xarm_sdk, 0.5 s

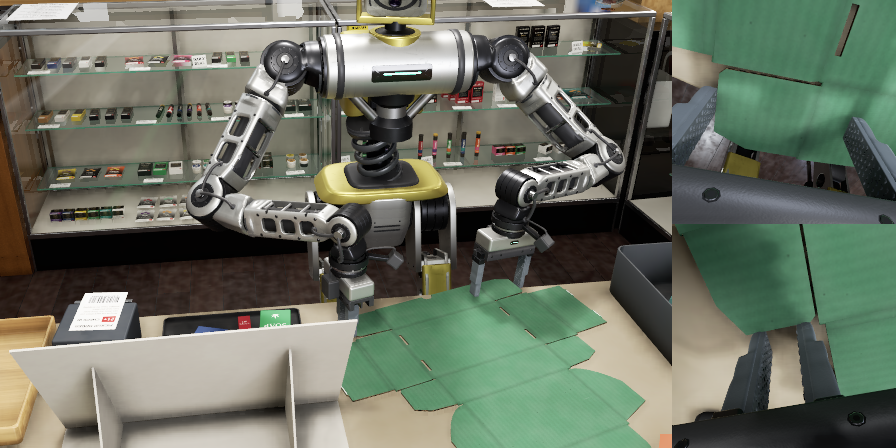R 384 -149 16, 0 -1 -100, 96 27 0, 20. L 295 166 18, 2 -7 -100, 27 -96 8, 95. Base. Camera 1477 -343 818, -87 14 -47, 15 99 0
right.set_servo_cartesian([383.7, -148.9, 15.8, -179.9, 0.4, 105.7])
right.set_gripper_position(158)
left.set_servo_cartesian([294.8, 166.3, 18.4, 175.5, 0.0, 15.9])
left.set_gripper_position(735)
base.move(0.0, 0.0, 0.0)

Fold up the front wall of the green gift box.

right.set_servo_cartesian([308.1, -129.1, 16.1, -179.8, 0.0, 94.5])
left.set_servo_cartesian([282.9, 193.3, 20.2, 175.0, 0.3, 4.4])
left.set_gripper_position(726)
